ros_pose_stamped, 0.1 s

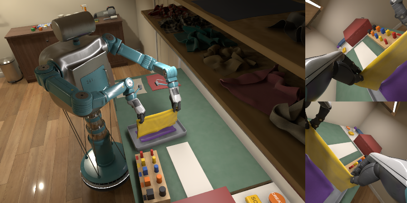R 485 -39 197, 0 0 -100, 90 -43 0, 0, tips 11 36 125, 21 50 125, 5 52 126. L 611 136 198, 0 0 -100, -79 61 0, 0, tips 17 -35 125, 22 -50 126, 4 -48 125. Base. Camera 1080 -764 1033, -46 65 -60, 84 53 -6
right_pose: {position: {x: 0.4854, y: -0.0395, z: 0.1973}, orientation: {x: 0.847, y: 0.532, z: 0.002, w: 0.001}}
right_gripper: {position: 0.0002}
right_thumb: {thumb_x: 0.0114, thumb_y: 0.0357, thumb_z: 0.1252}
right_index: {index_x: 0.0205, index_y: 0.0497, index_z: 0.1254}
right_middle: {middle_x: 0.0052, middle_y: 0.0521, middle_z: 0.1258}
left_pose: {position: {x: 0.6106, y: 0.1364, z: 0.1977}, orientation: {x: 0.441, y: -0.897, z: 0.000, w: 0.000}}
left_gripper: {position: 0.0000}
left_thumb: {thumb_x: 0.0168, thumb_y: -0.0345, thumb_z: 0.1252}
left_index: {index_x: 0.0221, index_y: -0.0501, index_z: 0.1256}
left_middle: {middle_x: 0.0044, middle_y: -0.0485, middle_z: 0.1246}
base: {forward: 0.0000, left: 0.0000, turn_left: 0.000}

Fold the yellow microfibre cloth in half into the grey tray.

right_pose: {position: {x: 0.4859, y: -0.0401, z: 0.1968}, orientation: {x: 0.847, y: 0.532, z: 0.002, w: 0.001}}
right_gripper: {position: 0.0000}
right_thumb: {thumb_x: 0.0187, thumb_y: 0.0672, thumb_z: 0.1117}
right_index: {index_x: 0.0192, index_y: 0.0307, index_z: 0.1168}
right_middle: {middle_x: 0.0049, middle_y: 0.0430, middle_z: 0.1207}
left_pose: {position: {x: 0.6112, y: 0.1364, z: 0.1967}, orientation: {x: 0.441, y: -0.898, z: 0.000, w: 0.000}}
left_thumb: {thumb_x: 0.0179, thumb_y: -0.0649, thumb_z: 0.1125}
left_index: {index_x: 0.0185, index_y: -0.0301, index_z: 0.1165}
left_middle: {middle_x: 0.0053, middle_y: -0.0421, middle_z: 0.1206}
